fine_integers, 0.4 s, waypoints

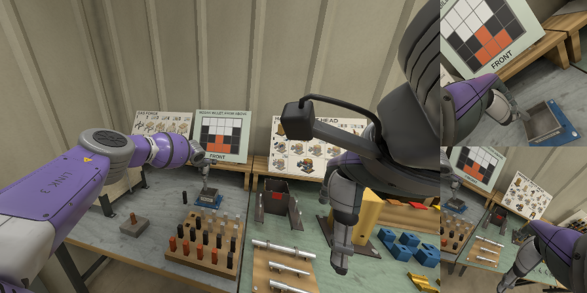R 409 -17 1103, 0 0 -100, 100 0 0, 96, tips 15 -12 123, 21 106 124, 4 106 125, -13 107 122. L 704 419 882, 4 7 -100, -95 -32 -6, 2, tips 15 -33 124, 16 -57 125, 7 -45 64, -10 -42 56. Base. Camera 188 46 1280, 82 46 -34, 49 -87 0
40886,-1740,110261,22225,22200,-7,9600,1495,-1205,12306,2111,10566,12424,395,10634,12532,-1255,10670,12162,70391,41874,88152,-24909,17871,104,245,1492,-3322,12386,1596,-5679,12528,685,-4455,6352,-984,-4227,5586,0,0,0

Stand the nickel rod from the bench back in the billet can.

40855,-1762,110295,22225,22201,-4,9600,1492,-1200,12307,2112,10562,12425,393,10631,12533,-1256,10666,12164,70670,42591,84424,-24791,17763,-1,0,1808,-6056,11207,2138,-2994,11224,681,-4457,6346,-979,-4148,5631,1,0,0
